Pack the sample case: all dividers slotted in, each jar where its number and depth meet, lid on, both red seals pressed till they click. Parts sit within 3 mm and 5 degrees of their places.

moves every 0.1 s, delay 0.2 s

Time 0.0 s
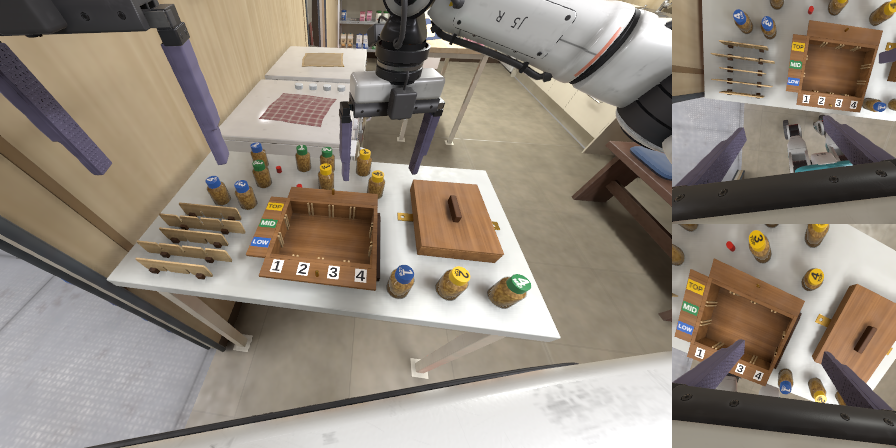C551 R522576344500600500599500514128e586525308 L448545310500600500599500515128e394490258 E492551

hold
B503500494
B510500480
B520499463
R502501502 L501501503 B528499448
L502501503 B533498440
B533498440
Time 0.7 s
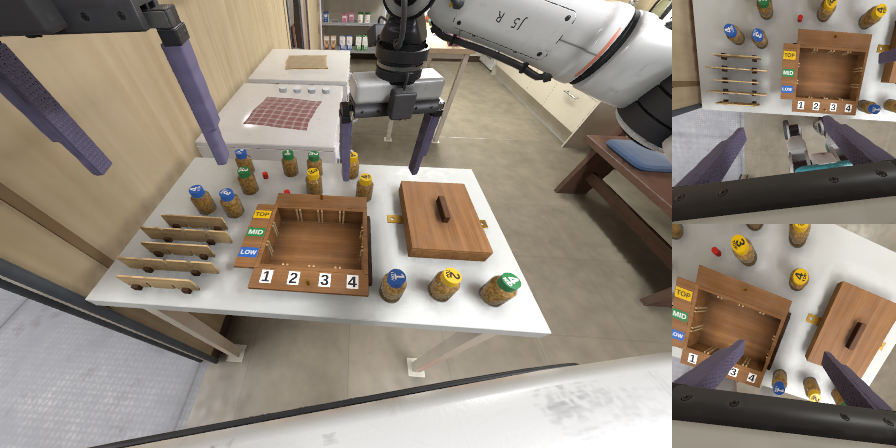C551 R522576344500600500599500514128e586525308 L448545310500600500599500515128e395490259 E492551

B528499447
R500500499 B521499460
B512500478
L499499498
R498499499
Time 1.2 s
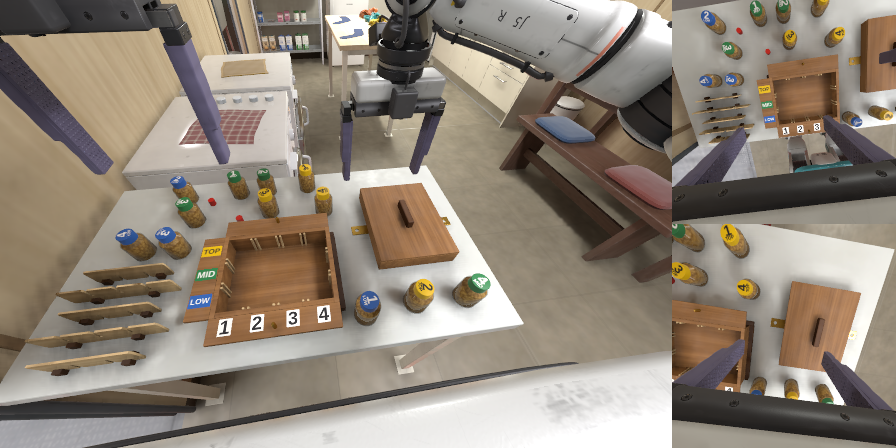C551 R523576344500600500599500514128e586525307 L448545310500600500599500515128e394490257 E492551

hold
L500500500
hold
hold
hold
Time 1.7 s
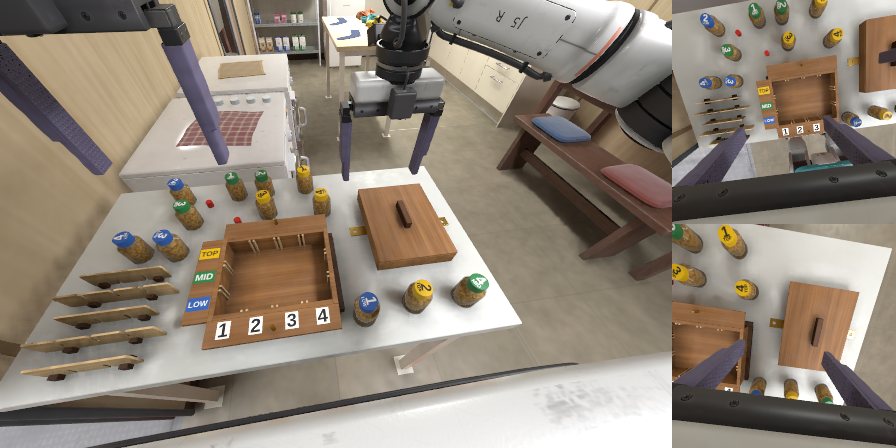C551 R522576344500600500599500514128e586525308 L448545310500600500599500515128e394490258 E492551

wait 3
R498501498499501501500
R494503495498503504500
R490506492496505506500
R486507488494508509500e507504498
R482507484492511511500e509503497
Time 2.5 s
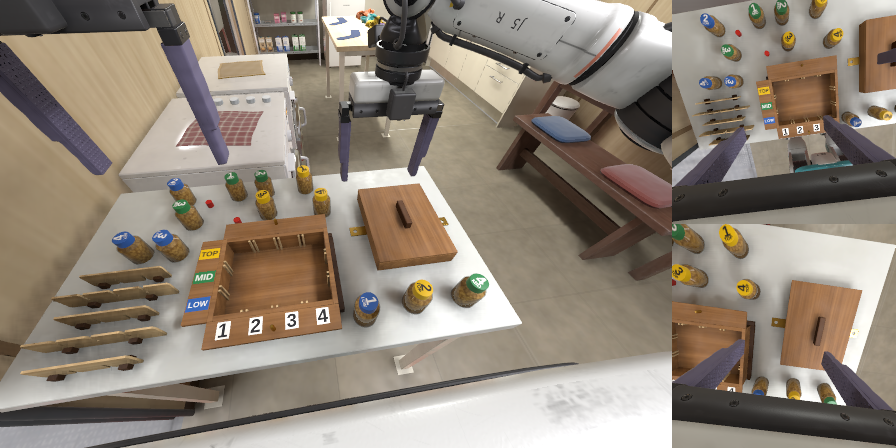C551 R520577343496600498599504511128e587527308 L448545310500600500599500515128e395490258 E492551

R479506481490513513500e512507496
R475505478487515515500e514510495
R471502474484519516500e514511495
R469497473480522517500e515512494
R467490472476524518500e516512493
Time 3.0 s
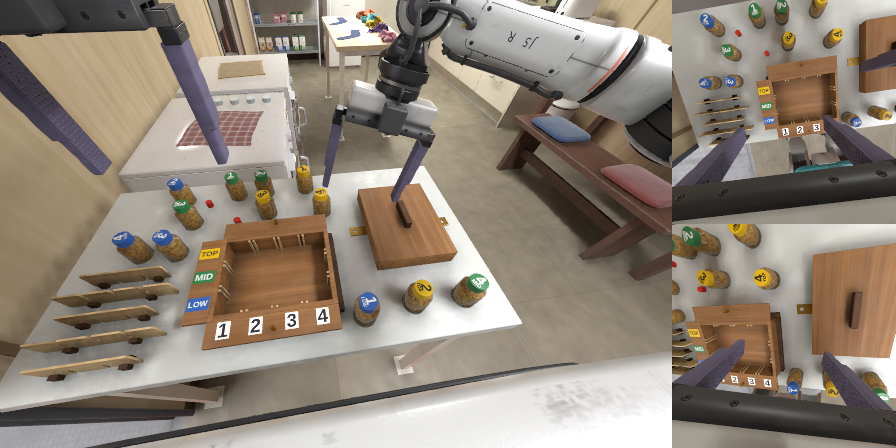C551 R511580334475596485596524489128e592529306 L448545310500600500599500515128e395490258 E492551

R467484473472527518500e520514490
R468476477467530518500e520516490
R469468483462532518500e521514488
R472461491457533517500e520511487
R476455501453533516500e518512487
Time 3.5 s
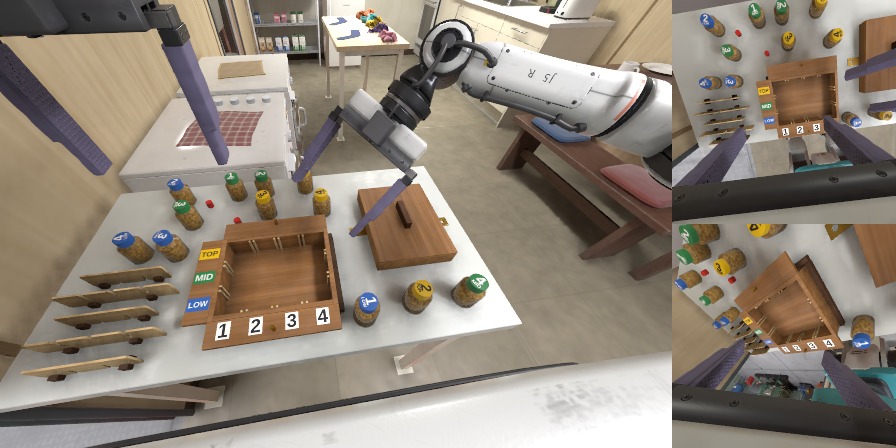C551 R493574320435569468567532433128e601536302 L448546310500600500599500515128e394490258 E492551

R480452512450533516500e517509487
R485452523448531516500e515507488
R490454533448530516500e512504490
R494458540449528515500e508502493
R498464544450526515500e503499497
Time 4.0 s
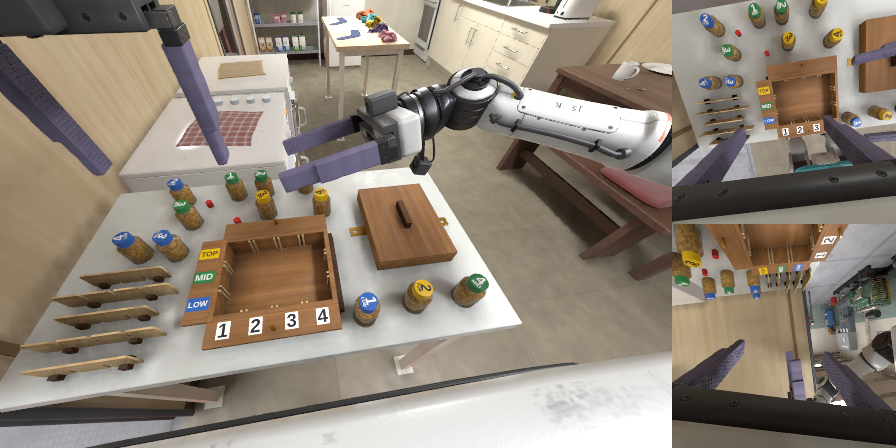C551 R480548324402514485507456411128e611541295 L448545310500600500599500515128e394490258 E492551

R500471546452525515500e502495499
R502481545453524513500
R504491541454522511500
R507501536455522510500
R511513530456522508500
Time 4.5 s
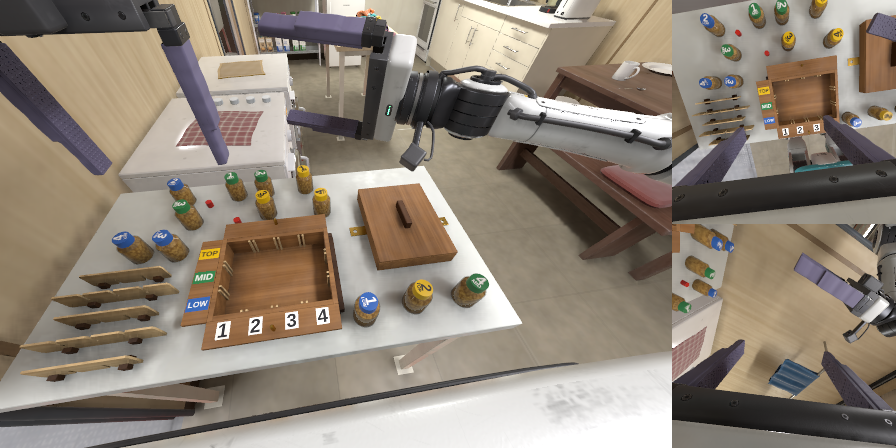C551 R480533346404495527498404474128e612538294 L448545310500600500599500515128e394490258 E492551

R515526523455523506500
R520537517454524504500e496482502
R526545508455525502500e498479500
R532549499456526501500e498481499
R536550490458526500500e499484498
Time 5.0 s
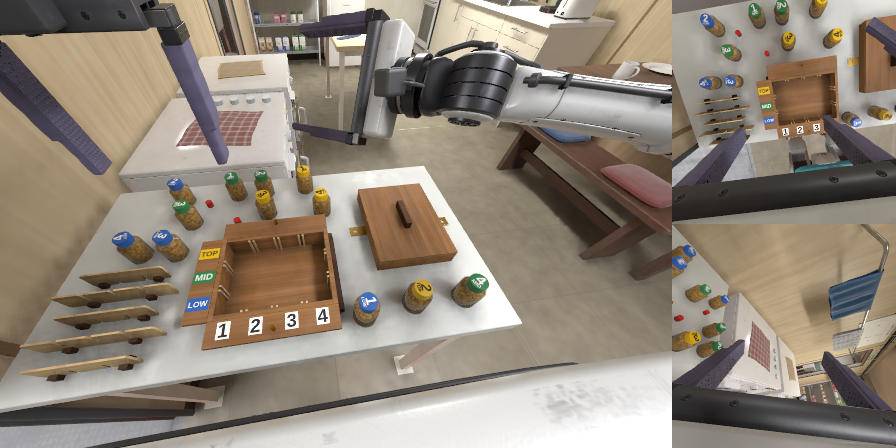C551 R486542360423522560518417553128e610531296 L448545310500600500599500515128e395490258 E492551

R539547482462526498500e499483497
R541543476465526497500e501482495
R541538471467526496500e501483495
R540533468470525495500e499485496
R538527466473523494500e500487496
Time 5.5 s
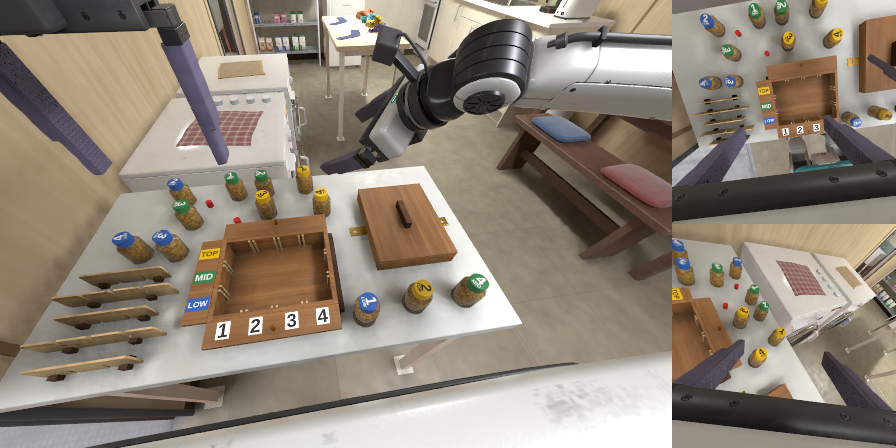C551 R506568354453568556553471579128e610522294 L448545310500600500599500515128e395490258 E492551

R536521465476521493500e500488496
R532515465479519493500e500489496
R528511467482517494500e499491496
R524507471485515494500e500492496
R521504475487513494500e500493497
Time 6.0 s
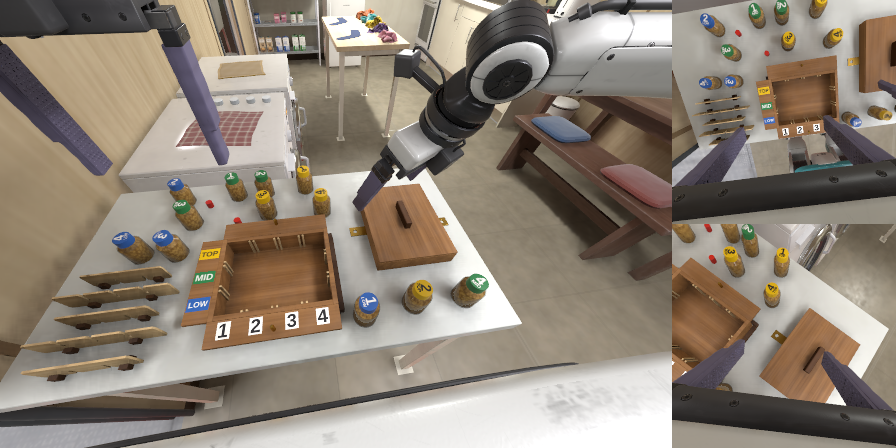C551 R526581335480593531582498557128e611515291 L448546310500600500599500515128e394490258 E492551

R517502479489510495500e499494498
R512501483492508496500
R508501488495505497500
R505501493497503498500
R502500498
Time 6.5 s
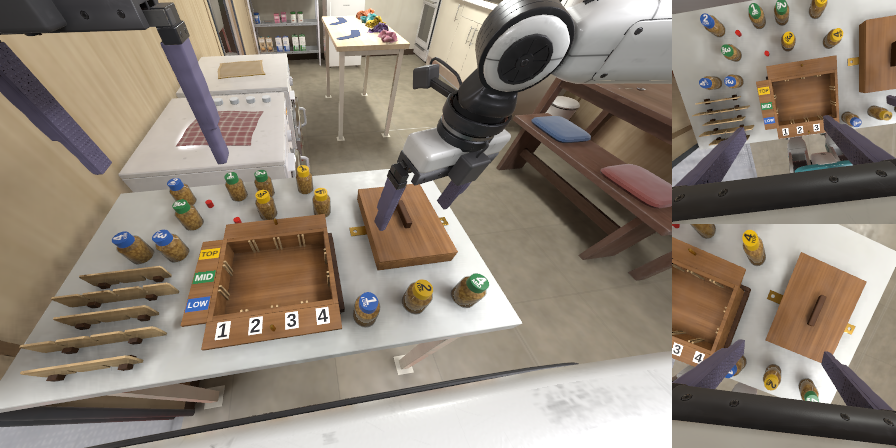C551 R537583321495599512593500536128e611512289 L448545310500600500599500515128e395490258 E492551

hold
hold
hold
L503500500500500499500
L507501499500499496500
L512502499500498493500
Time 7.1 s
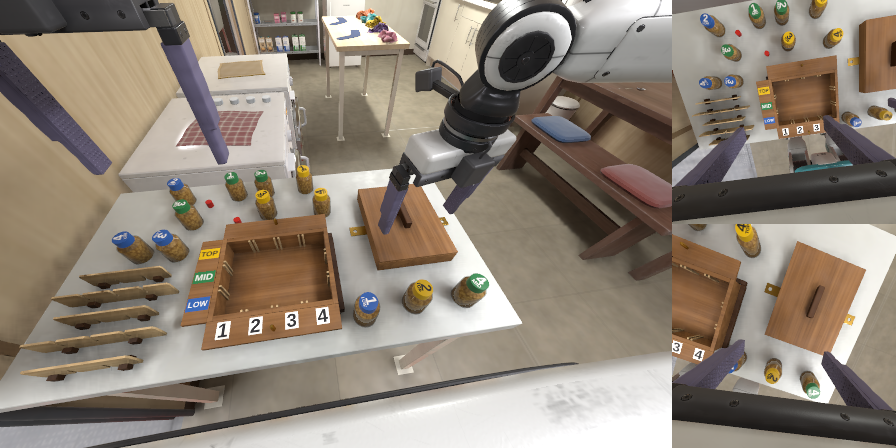C551 R538583320496599510594500534128e611512289 L448545310501600500599499515128e395490259 E492551

L516502499500497491500e496502497
L521502498499495488500e495501496
L526500497498494485500e493503496
L530498497498493482500e492505496
L534495497498491480500e491507495
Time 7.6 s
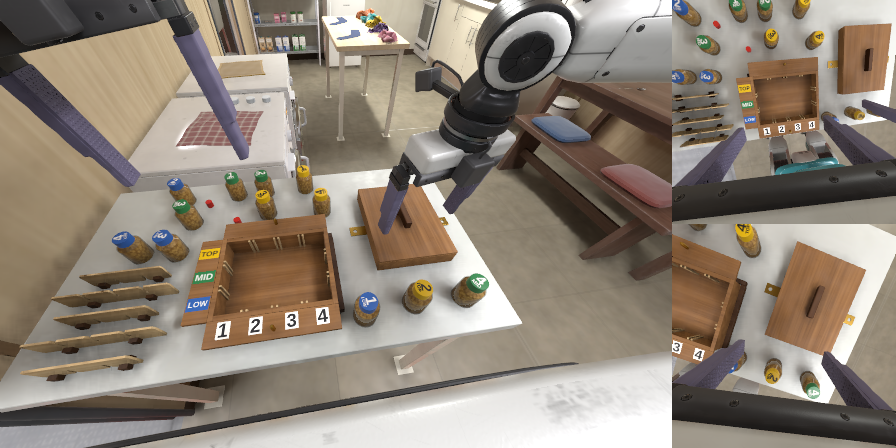C551 R538583320496599510594500534128e611512289 L458546309520598499596481522128e392492257 E492551

L537490498496489478500e489508494
L539484499495488475500e489508494
L539478501494486473500e488509492
L537471503492483471500e487511492
L534464507490481469500e486512491
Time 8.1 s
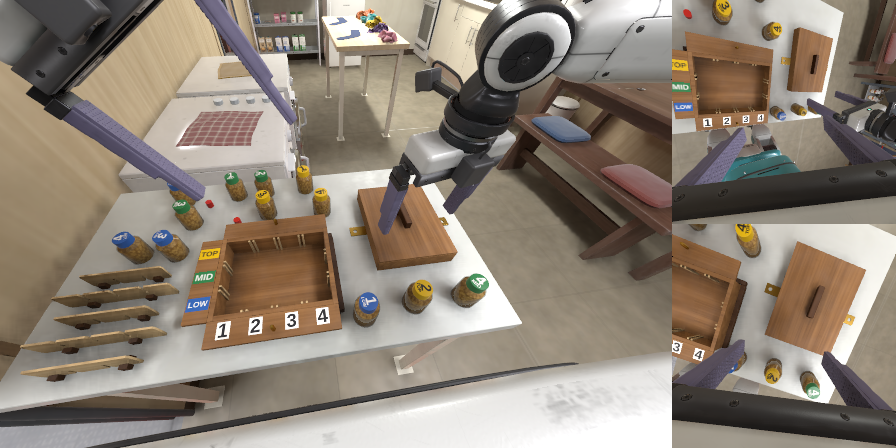C551 R538583320496599510594500534128e611512289 L476541308555584501576450540128e388494255 E492551

L529459512487480468500e486512491
L520455518485478467500e486513490
L510452524483476466500e486514489
L499451529481475465500e486515488
L487454536479473465500e486515487
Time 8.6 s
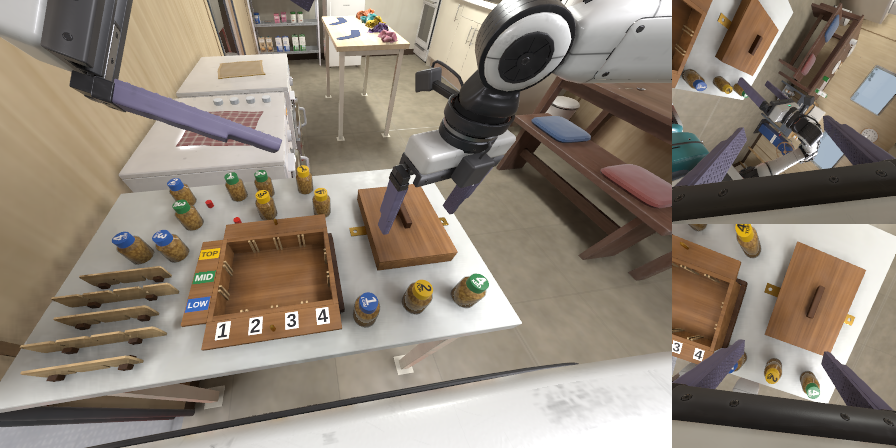C551 R538583320496599510594500534128e611512289 L491517316591536518510437577128e379501249 E492551

L474461542476472465500e487515487
L462471545474472465500e487516486
L450484545473471466500
L441498544471470466500
L434513540470470467500
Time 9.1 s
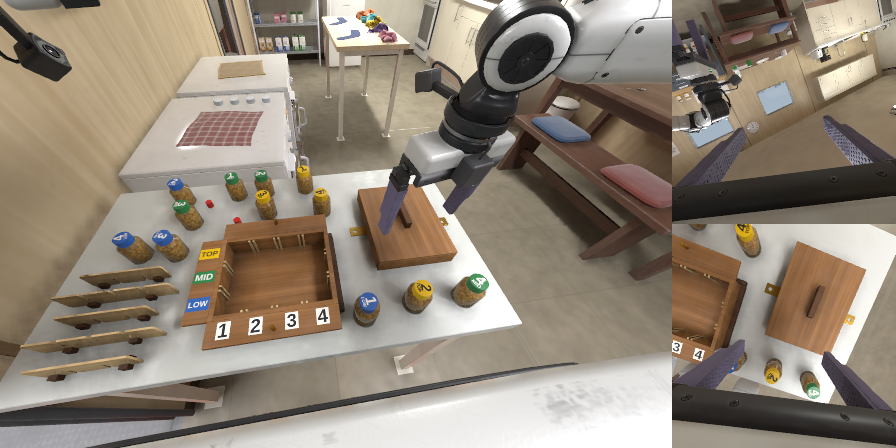C551 R538583320496599510594500534128e611512289 L475499338580496560440493580128e373509241 E492551

L429530533469470468500e490517484
L428545523468470470500e491517484
L430559512467471472500e492516484
L435569499466471474500e493515484
L441577485466471476500
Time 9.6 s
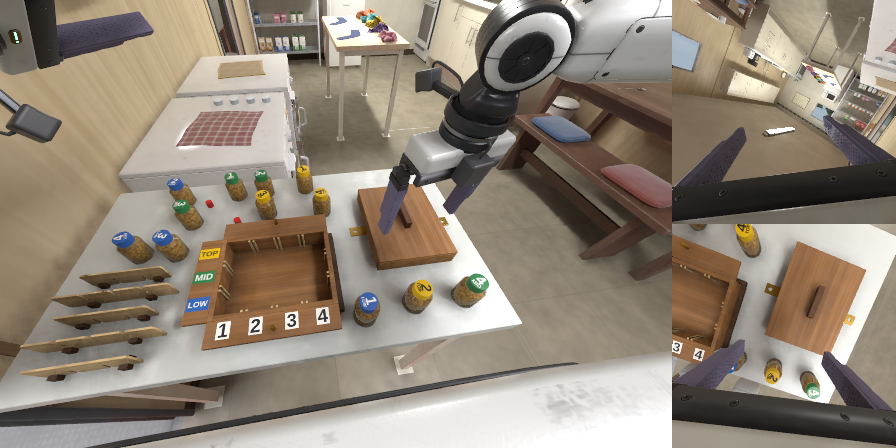C551 R538583320496599510594500534128e611512289 L442514353539505592427563527128e368517234 E492551

L447580473466472479500
L449575465468473483500
L449565460470474488500
L450555456471477491500
L456547451472480492500
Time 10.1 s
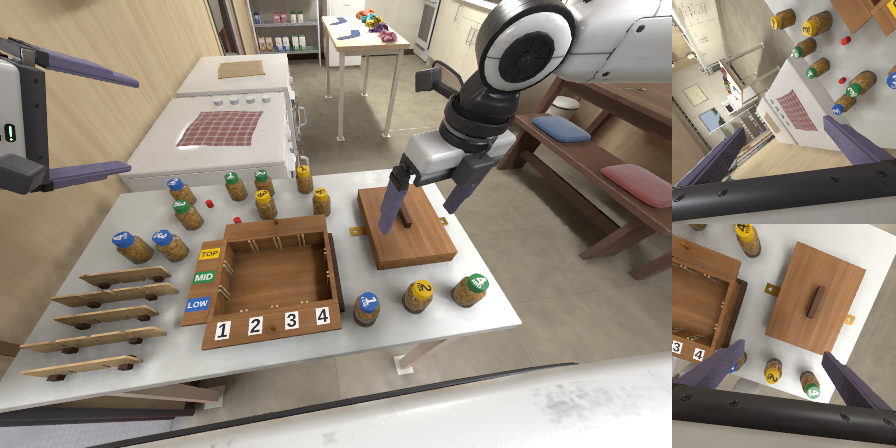C551 R538583320496599510594500534128e611512289 L411554341501553585464579450128e365525225 E492551

L465541447473483493500
L473535446474485494500
L481529447476488494500
L487522448478491494500
L491517451479493495500
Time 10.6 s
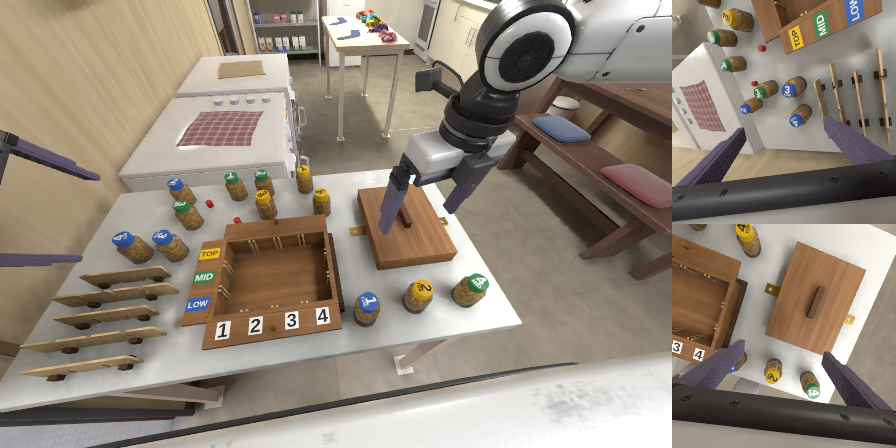C551 R538583320496599510594500534128e611512289 L392578312489588546498546411128e364532217 E492551

L494512456481494495500
L497508462484495495500
L498505466486497496500
L499503472489498497500
L500502479491499497500
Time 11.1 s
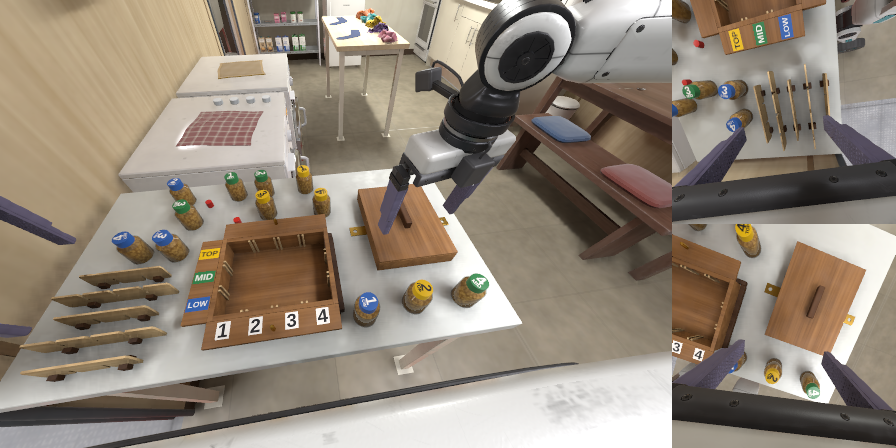C551 R538583320496599510594500534128e611512289 L389586288496599512512513402128e364536212 E492551

L500501485494499498500
L500500491496499499500
hold
hold
L500500500 E501500
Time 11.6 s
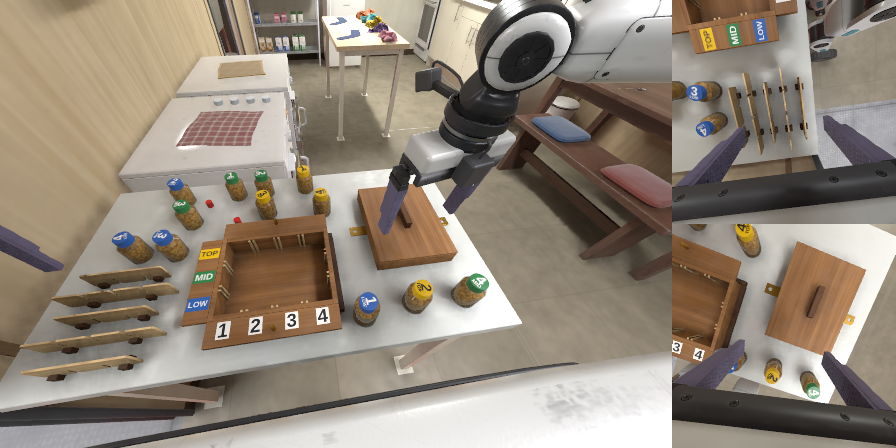C551 R538583320496599510594500534128e611512289 L389586279500600500515500401128e364537210 E492551

E514500
E541500
E569501
E584501
E576501
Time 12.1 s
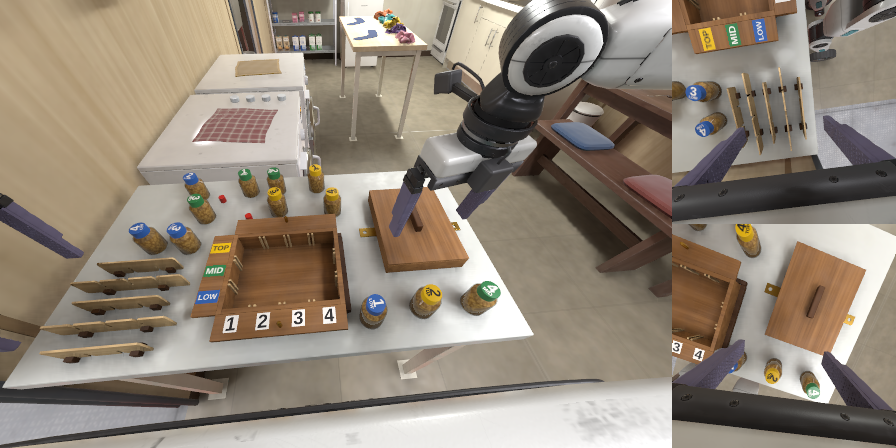C551 R549583314498599511598500521128e618512273 L396586293500600500501500400128e362537229 E500551

E549501
hold
hold
hold
hold
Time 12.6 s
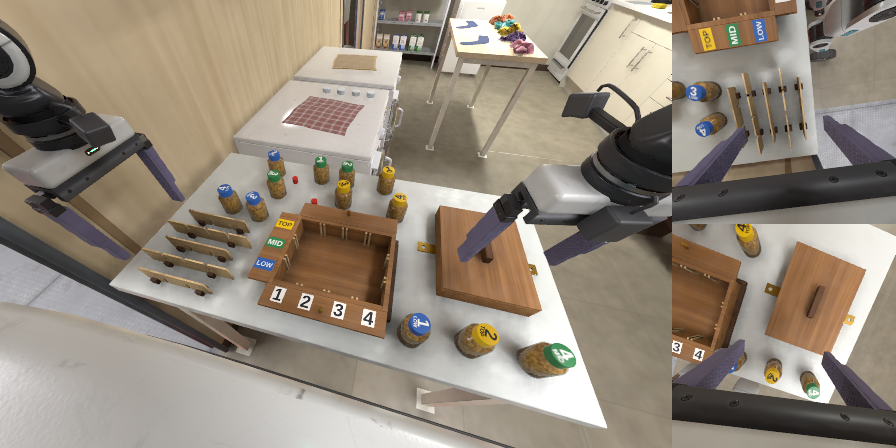C551 R569583299501599511600500495128e625511241 L416586319500600500475500403128e367537265 E515551

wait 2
L499508500500500500460
L499517499500500500460
L499529499500501500460
L498538499500501500460
L498542499500500499460
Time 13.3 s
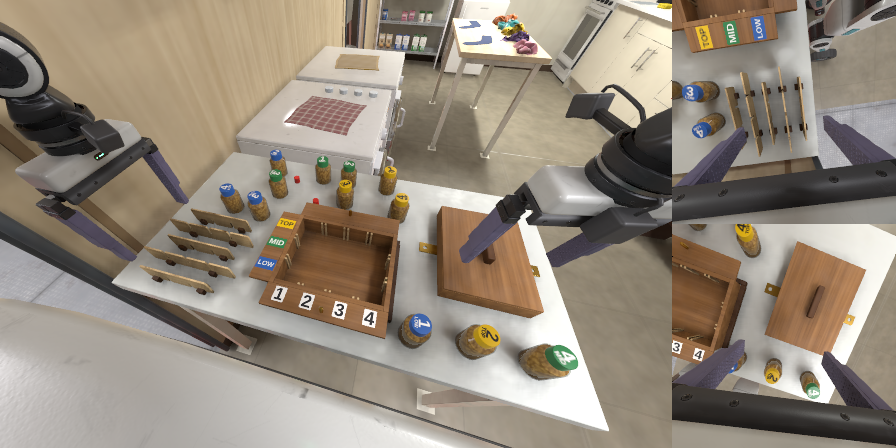C551 R570583299501599511600500495128e625511241 L416590319500600500475500403127e366538265 E515551

L498540499500500499460
L499532499501500500460
L500522499501500500463
L500511500
hold
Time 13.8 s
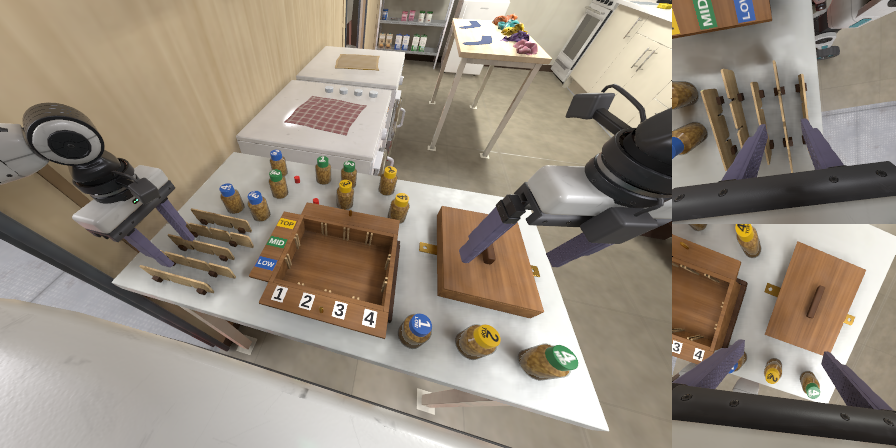C551 R570583299501599511600500495128e625511241 L415610318500600500474500404047e366540262 E515551

hold
hold
hold
hold
L499514500
L499526500499499501500
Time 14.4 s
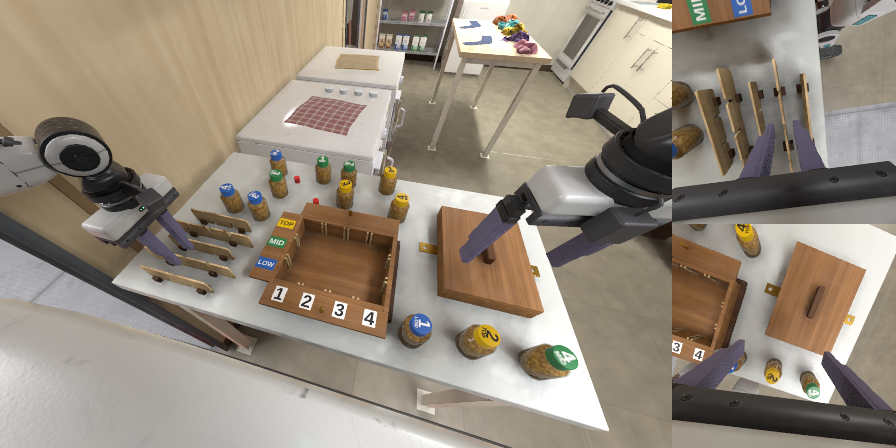C551 R570583299501599511600500495128e625511241 L415613318500600500474500404030e366540261 E515551

L499526500
L499519501500500500500
L500511500
hold
hold
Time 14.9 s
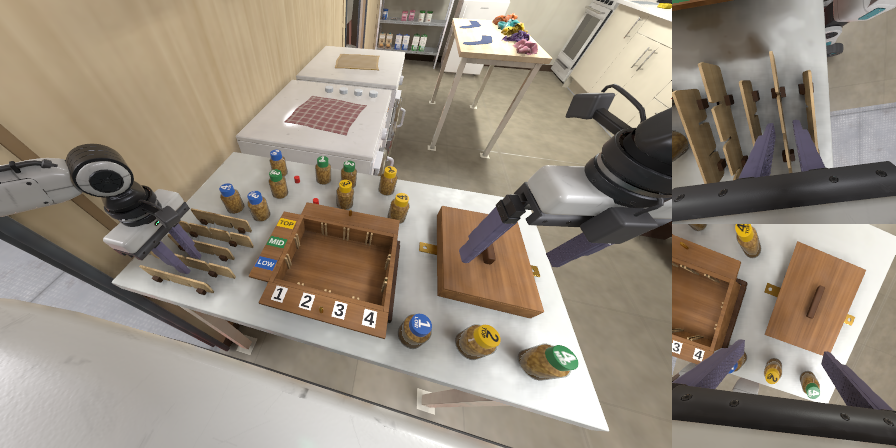C551 R570583299501599511600500495128e625511241 L415623318500600499474499403030e366539264 E515551

hold
L500500500500500500470
hold
hold
hold
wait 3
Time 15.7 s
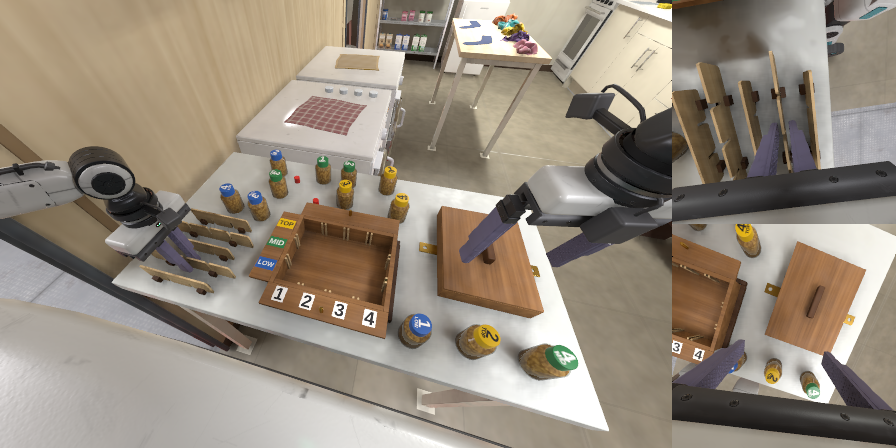C551 R570583299501599511600500495128e625511241 L415624318500600499474499403006e366539264 E515551

hold
L500493500
L500481500
L504469499
L511460499
L522459498
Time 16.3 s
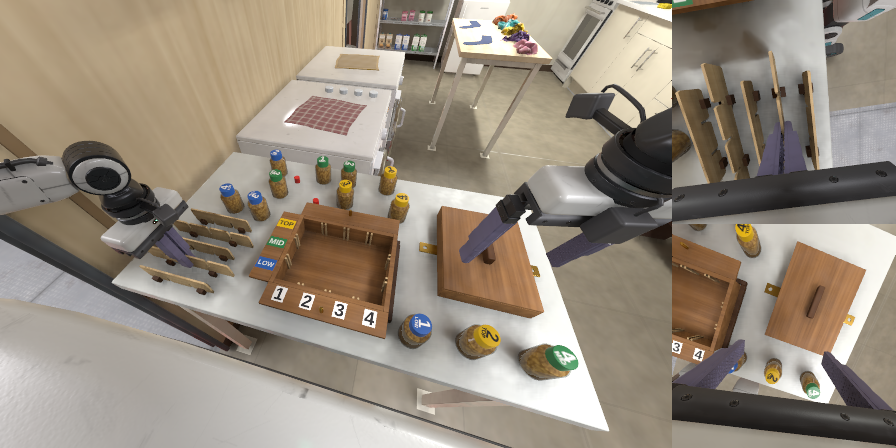C551 R570583299501599511600500495128e625511241 L415618318500600500474500403003e366539263 E515551

L534466497
L543477496
L548487496
L550494495e523479541
L551498495
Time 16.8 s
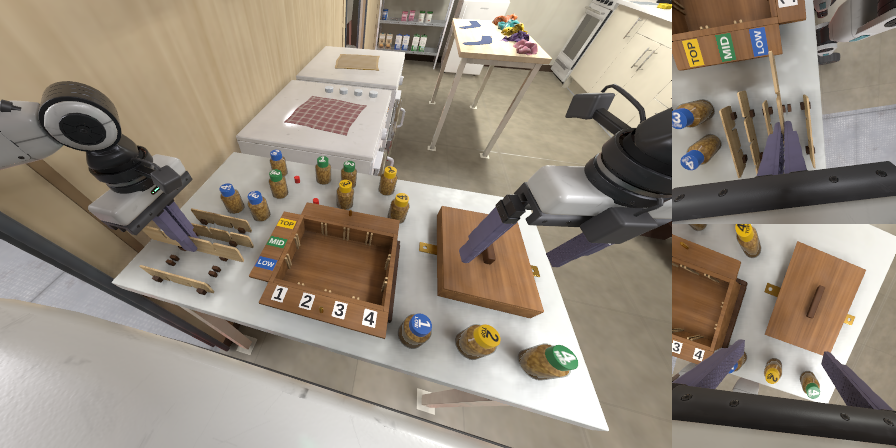C551 R570583299501599511600500495128e625511241 L432601317499600500474499403003e371533277 E515551

L551500495
L552501495
L552501496
L552501496e543486535
L551501495e546487531
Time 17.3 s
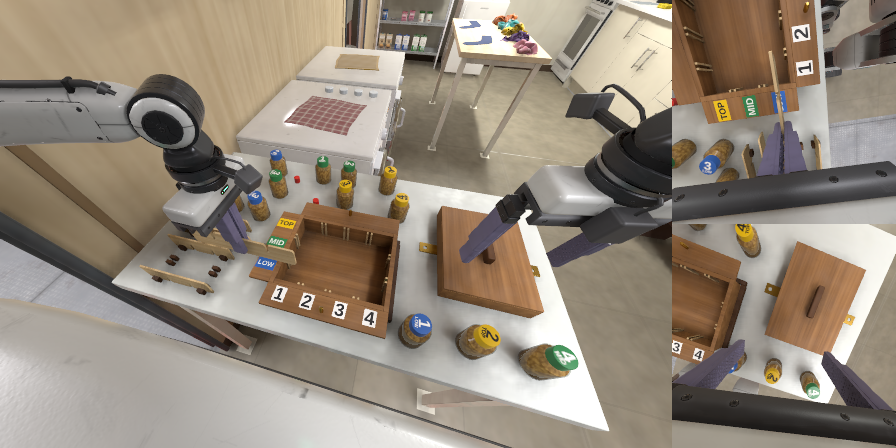C551 R570583299501599511600500495128e625511241 L457600314499600499474499403003e385524295 E515551

L551501495e548490527
L551503496e549493523
L550504496
L543505496
L532507497
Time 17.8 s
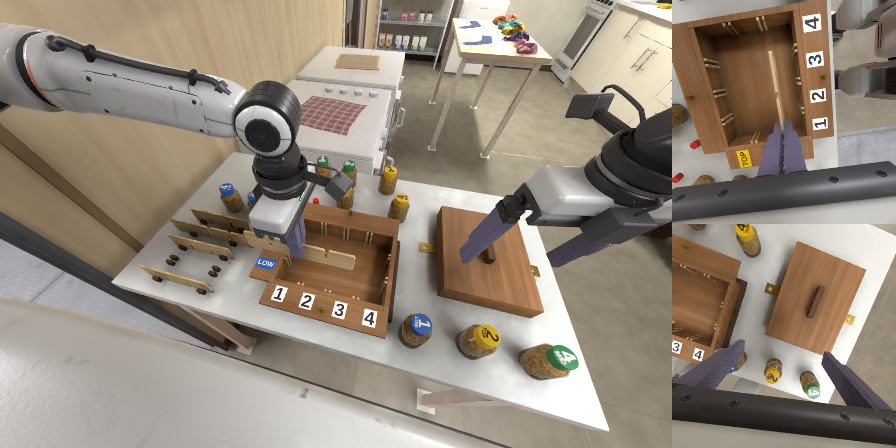C551 R570583298501599511600500495128e625511241 L485601312499600499474499403003e412518312 E515551

L519506499
L508503500
hold
hold
hold
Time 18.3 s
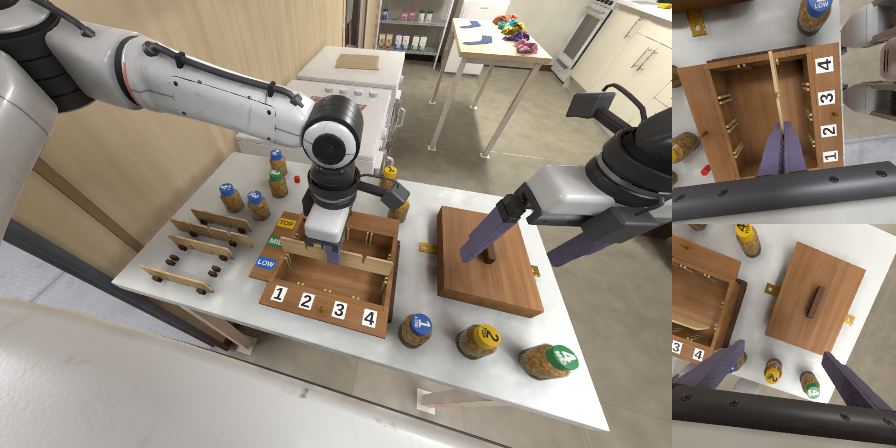C551 R570583299501599511600500495128e625511241 L500604310500600499474499403003e427519317 E515551

hold
L500509500
L500518500501500500500
L500520500
L500518499
L500524499
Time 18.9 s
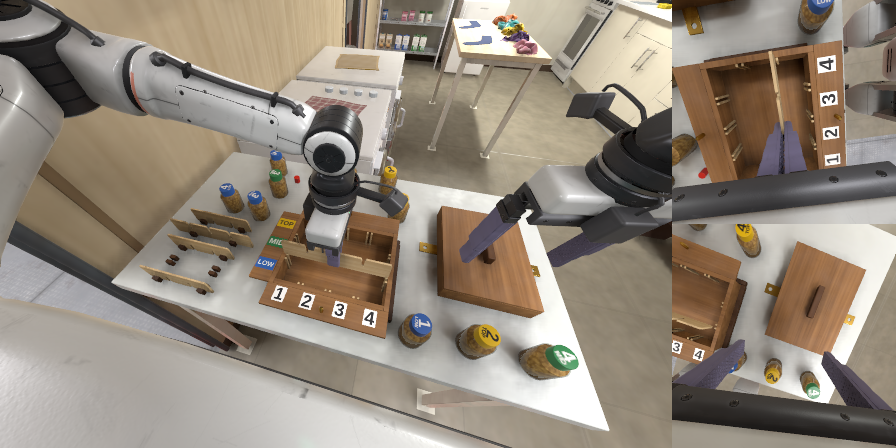C551 R570583299501599511600500495128e625511241 L500608311500600500474500403003e427521317 E515551

L500530500e505513503
L500525500
L500514500
L500506500
hold
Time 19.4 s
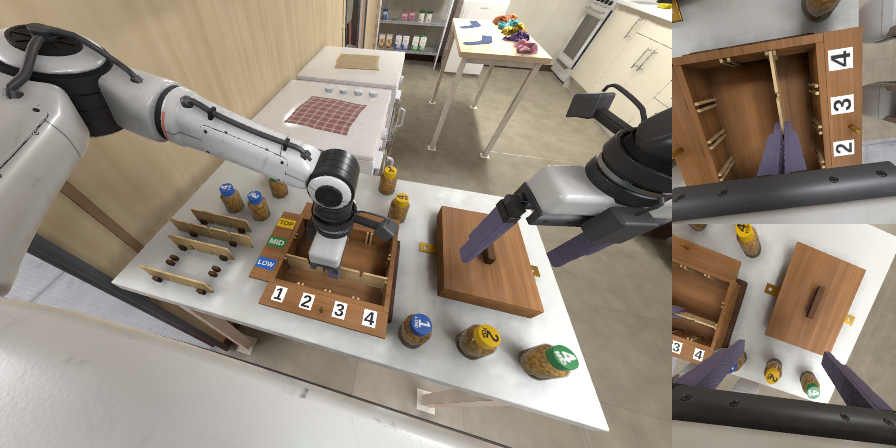C551 R570583299501599511600500495128e625511241 L500620310500600500474500403003e430527319 E515551

hold
L500501500500500500527
hold
hold
hold
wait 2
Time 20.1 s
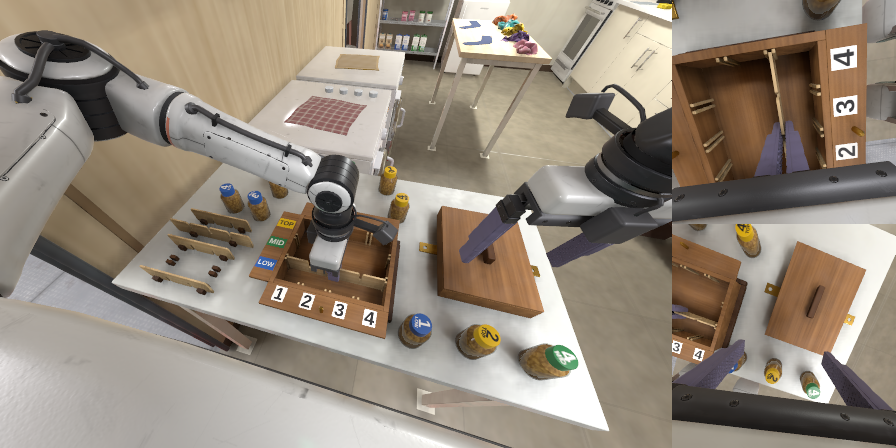C551 R570583299501599511600500495128e625511241 L500622310500600500474500403028e430528319 E515551

L500497500
L500486500
L500472501
L499461501
L496456501e489477494
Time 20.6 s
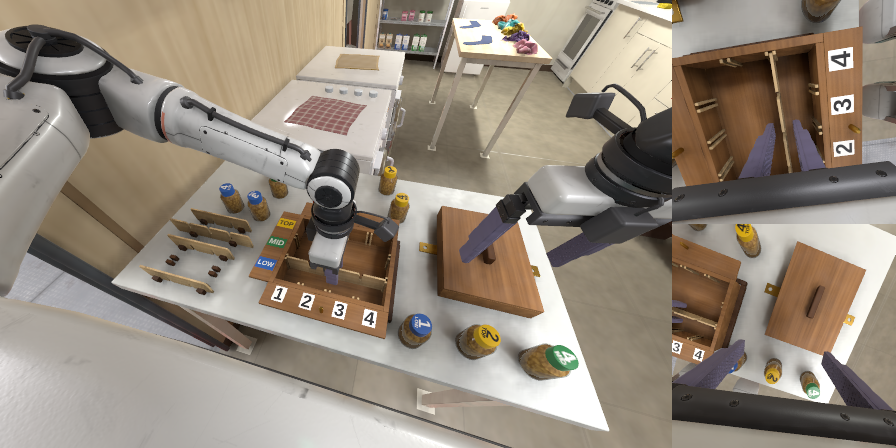C551 R570583299501599511600500495128e625511241 L500616310500600501474500403030e428525318 E515551

L482463506e477480491
L467474512e463487487
L456485516
L451492518
L448497519
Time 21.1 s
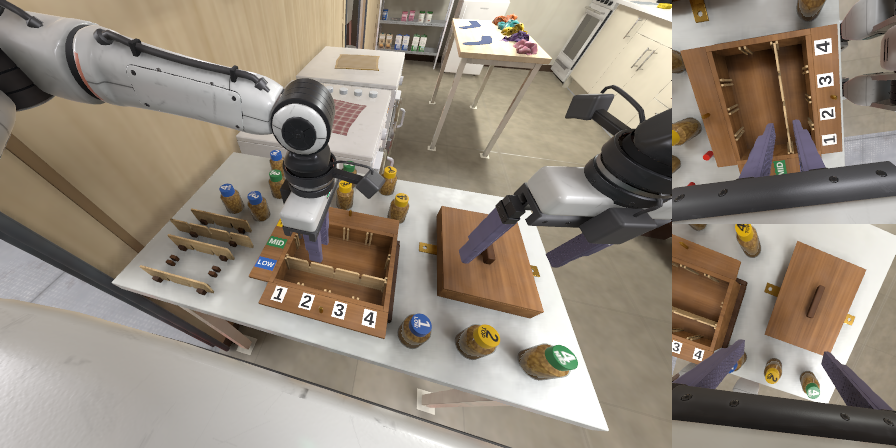C551 R570583298501599511600500495128e625511241 L490599314500600501474501403030e418517314 E515551

L448501519
L448504519e460509474
L449505519e464509473
L449507519e468512473
L449509519e471514473
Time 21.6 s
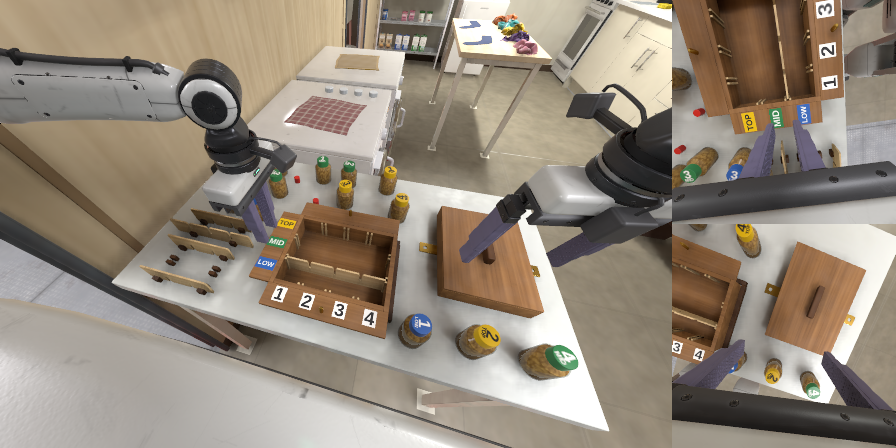C551 R570583299501599511600500495128e625511241 L459599325501600500474500403030e389523299 E515551

L449511519e477513475
L450512518e480511476
L451515518
L454517518
L465519513
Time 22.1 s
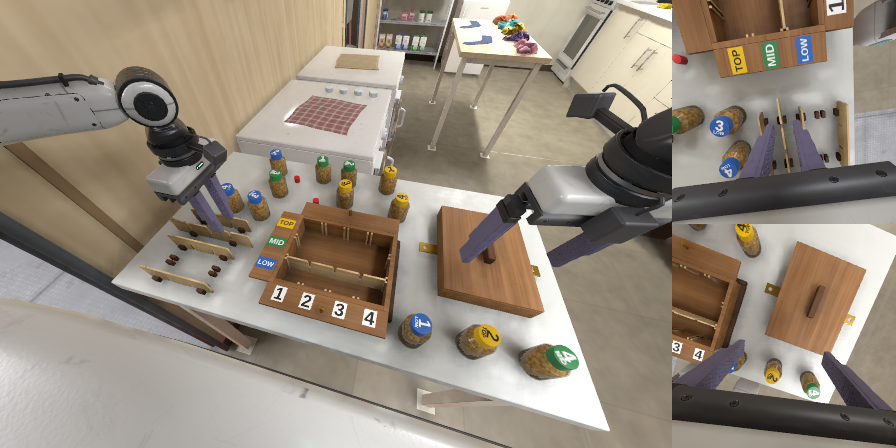C551 R570583299501599511600500495128e625511241 L431606335500600500474500403030e376530285 E515551

L478517509
L489511504
hold
hold
hold
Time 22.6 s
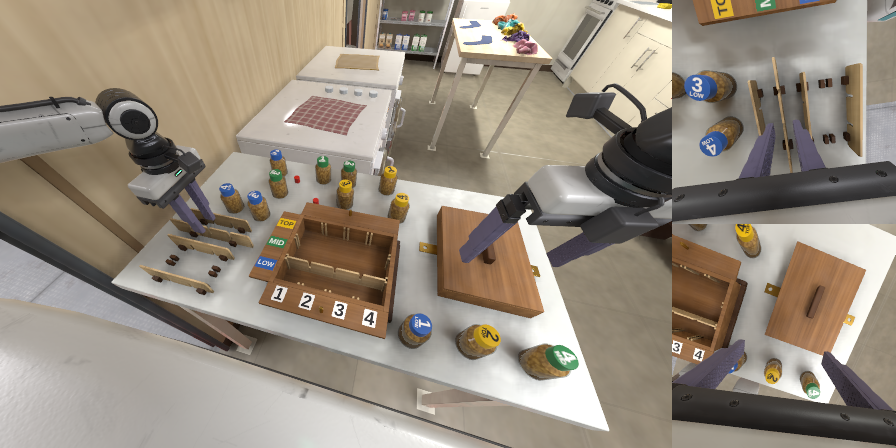C551 R570583299501599511600500495128e625511241 L420613339500600500474500403030e374533282 E515551

hold
L501513500
L502526500
L501527500
L500520500
